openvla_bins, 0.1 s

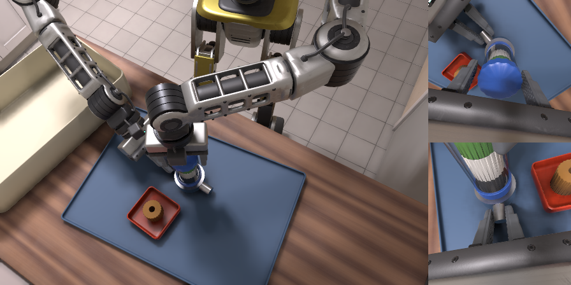R -104 51 808, 64 67 37, -59 74 -33, 20. L -63 37 704, 5 44 90, 100 -4 -4, 71. Base. Camera 1590, -4 -43 -90

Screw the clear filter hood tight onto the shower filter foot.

128 128 128 128 128 128 0 128 128 128 127 121 114 116 128 128 128
